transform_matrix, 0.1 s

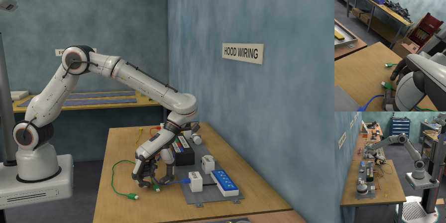R 463 -329 4, 0 -13 -99, -100 -5 1, 16, tips 24 41 155, 24 93 156, 9 62 106, -14 57 94, -30 55 84. Base. Camera 251 -1172 483, 29 93 -24, 95 -30 -2
matrix: 0.052 -0.999 -0.003 0.463 -0.990 -0.051 -0.135 -0.329 0.134 0.010 -0.991 0.004; gripper: 0.016; thumb: 0.024 0.041 0.155; index: 0.024 0.093 0.156; middle: 0.009 0.062 0.106; ring: -0.014 0.057 0.094; little: -0.030 0.055 0.084
base: 0.000 0.000 0.000

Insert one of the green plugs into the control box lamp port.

matrix: 0.053 -0.999 -0.001 0.463 -0.990 -0.053 -0.131 -0.330 0.131 0.008 -0.991 -0.005; thumb: 0.024 0.040 0.155; ring: -0.014 0.058 0.094
